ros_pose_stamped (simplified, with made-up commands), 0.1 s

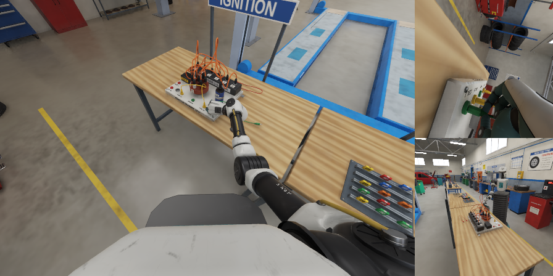R 701 -50 66, 88 7 -46, -7 100 1, 0, tips 15 39 105, 19 55 108, 7 45 63, -10 43 56, -22 42 51. Base. Head -1 55. Camera 67 -2 664, 56 -1 -83, -2 -100 0
pose: {position: {x: 0.7013, y: -0.0498, z: 0.0664}, orientation: {x: -0.028, y: 0.854, z: 0.023, w: 0.518}}
gripper: {position: 0.0000}
thumb: {thumb_x: 0.0148, thumb_y: 0.0393, thumb_z: 0.1048}
index: {index_x: 0.0187, index_y: 0.0552, index_z: 0.1079}
middle: {middle_x: 0.0068, middle_y: 0.0446, middle_z: 0.0628}
ring: {ring_x: -0.0099, ring_y: 0.0431, ring_z: 0.0558}
little: {little_x: -0.0218, little_y: 0.0417, little_z: 0.0510}
base: {forward: 0.0000, left: 0.0000, turn_left: 0.000}
head: {pan: -0.022, tilt: 0.961}

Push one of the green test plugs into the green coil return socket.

pose: {position: {x: 0.7006, y: -0.0506, z: 0.0653}, orientation: {x: -0.032, y: 0.861, z: 0.019, w: 0.507}}
thumb: {thumb_x: 0.0183, thumb_y: 0.0428, thumb_z: 0.1013}
index: {index_x: 0.0202, index_y: 0.0487, index_z: 0.1023}
middle: {middle_x: 0.0068, middle_y: 0.0441, middle_z: 0.0674}
ring: {ring_x: -0.0099, ring_y: 0.0421, ring_z: 0.0588}
little: {little_x: -0.0218, little_y: 0.0406, little_z: 0.0530}
base: {forward: 0.0001, left: -0.0001, turn_left: 0.000}
